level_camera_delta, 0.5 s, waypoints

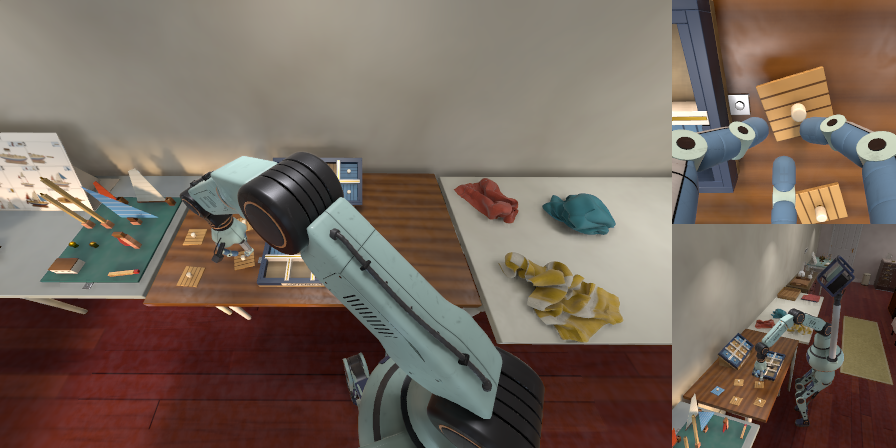R -306 643 353, 0 100 0, -86 1 52, 27, tips 0 -22 147, 19 11 147, -19 11 147. Base. Camera 713, 0 82 58, 100 0 0

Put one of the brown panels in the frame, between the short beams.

R485510495500496501499t500500500i500500500m500500500
